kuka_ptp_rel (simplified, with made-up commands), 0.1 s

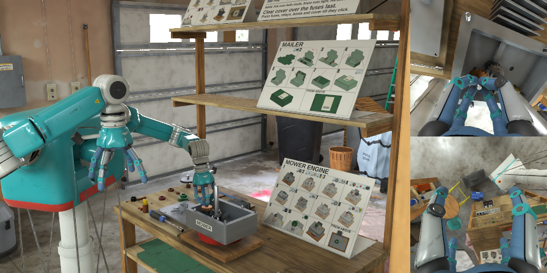R joints 73 75 -39 111 107 -113 -33, 388 -326 444, 0 1 -100, 0 100 1, 126, tips 0 -73 123, 72 0 123, 0 72 123, -72 0 123. L joints 38 58 -47 116 -119 87 88, 413 279 154, 14 -4 -99, 85 52 10, 6, tips 0 9 122, 9 0 123, 0 -10 123, -10 0 122. Torso joints 637. Base. Camera 906 -1187 751, -31 93 -21, 95 32 -2

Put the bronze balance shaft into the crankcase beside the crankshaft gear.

L: PTP_REL {A1 -0.15, A2 -0.10, A3 -0.14, A4 -0.33, A5 -0.23, A6 -0.29, A7 -0.22}
L: GRIP(0.0)
